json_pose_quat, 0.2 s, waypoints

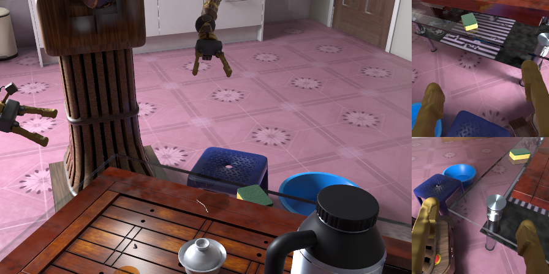R 399 -193 618, 20 90 -39, 92 -31 -25, 100. L 275 342 664, 84 -20 -51, -16 -98 13, 100. Camera 1572 -175 1188, -82 31 -48, 36 93 0
{"right": {"position": [0.399, -0.193, 0.618], "rotation": [0.401, -0.717, -0.428, -0.377], "gripper": 0.100}, "left": {"position": [0.275, 0.342, 0.664], "rotation": [0.095, 0.867, -0.038, 0.487], "gripper": 0.100}}

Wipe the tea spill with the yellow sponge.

{"right": {"position": [0.399, -0.194, 0.591], "rotation": [0.400, -0.717, -0.428, -0.377]}, "left": {"position": [0.275, 0.341, 0.637], "rotation": [0.095, 0.868, -0.038, 0.487]}}
